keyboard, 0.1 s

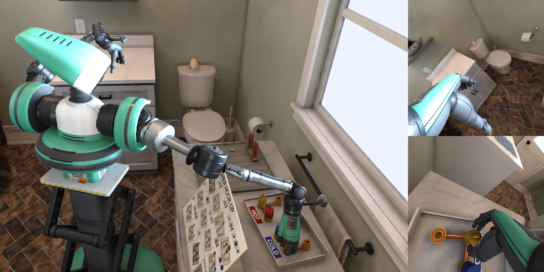R 364 1016 803, 3 98 20, -15 20 -97, 41, tips 15 19 124, 24 75 125, 6 75 125, -10 41 65, -21 39 59. L -394 647 1535, 0 100 0, -22 0 -97, 96, tips 15 12 123, 21 -106 124, 4 -106 125, -13 -107 122, -28 -104 102. Base. Camera 1884, 3 56 83, 100 -4 0

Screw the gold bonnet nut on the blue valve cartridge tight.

R> s1 q10
